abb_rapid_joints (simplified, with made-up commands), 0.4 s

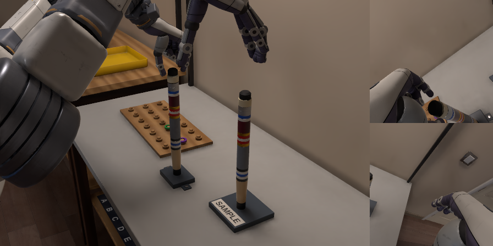R joints 127 39 -83 86 -90 97 -133, 556 -188 1226, 0 0 -100, 100 0 0, 96, tips 15 -12 123, 21 106 124, 4 106 125, -13 107 122, -28 104 102. L joints 130 46 -106 109 83 -86 78, 544 208 1074, 0 0 -100, -95 -31 0, 26, tips 15 -18 124, 15 -76 126, 6 -44 74, -10 -40 66, -22 -39 59. Torso joints 581. Base. Camera 386 -806 1424, 16 88 -44, 98 -19 -3
T_ROB_R: MoveAbsJ [127.1,38.7,-83.1,85.7,-90.4,96.9,-133.0], v10, fine, tool0;
T_ROB_R: g_MoveTo 96.0;
T_ROB_R: Set_thumb [15.0,-12.0,123.1];
T_ROB_R: Set_index [21.1,105.6,124.2];
T_ROB_R: Set_middle [4.0,106.3,125.3];
T_ROB_R: Set_ring [-12.5,106.7,121.6];
T_ROB_R: Set_little [-28.1,104.4,102.2];
T_ROB_L: MoveAbsJ [129.8,46.2,-106.4,109.0,83.4,-86.0,78.0], v10, fine, tool0;
T_ROB_L: g_MoveTo 26.3;
T_ROB_L: Set_thumb [15.4,-18.3,124.3];
T_ROB_L: Set_index [15.1,-75.5,125.6];
T_ROB_L: Set_middle [6.2,-43.7,74.3];
T_ROB_L: Set_ring [-9.7,-40.0,65.6];
T_ROB_L: Set_little [-21.5,-39.4,58.9];
Set_torso [581.3];
Set_base [0.0,0.0,0.0];

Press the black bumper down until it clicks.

T_ROB_L: MoveAbsJ [130.4,45.3,-105.2,104.8,84.8,-87.1,74.3], v80, fine, tool0;
T_ROB_L: g_MoveTo 26.5;
T_ROB_L: Set_thumb [15.5,-18.4,124.3];
T_ROB_L: Set_index [15.1,-75.4,125.5];
T_ROB_L: Set_middle [6.2,-43.9,73.8];
T_ROB_L: Set_ring [-9.8,-40.0,65.4];
T_ROB_L: Set_little [-21.3,-39.4,58.8];
Set_base [0.0,0.1,0.0];
